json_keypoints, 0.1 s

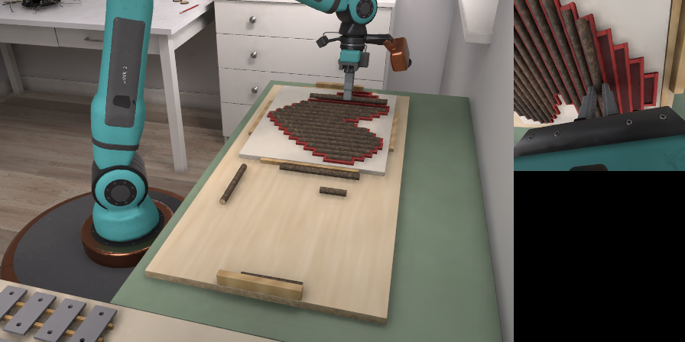R 682 88 59, -6 -18 -98, 34 92 -19, 12. Camera 372 -1155 603, 4 85 -52, 100 -6 -2
{"arm": {"points": [689.9, 110.5, 176.4, 676.9, 73.5, 61.9, 687.9, 103.3, 55.6]}}

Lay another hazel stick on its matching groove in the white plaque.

{"arm": {"points": [689.7, 110.7, 171.2, 678.8, 79.4, 55.4, 685.6, 97.8, 51.6]}}
